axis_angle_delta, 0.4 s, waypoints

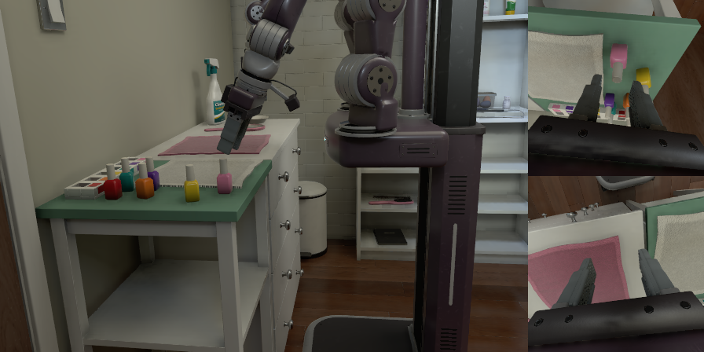R 338 -109 962, 0 0 -100, 0 100 0, 60. L 339 279 904, 42 -6 -91, 14 99 0, 39. Base. Camera 106 1227 1086, 16 -95 -25, -99 -16 -4

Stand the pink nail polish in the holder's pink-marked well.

right position: 0.0 0.0 0.0; rotation: -0.75 0.62 -0.23 0.1
left position: 0.9 -0.1 -2.3; rotation: -0.65 0.60 0.46 0.1; gripper: 3.6
base: 0.0 0.0 0.0
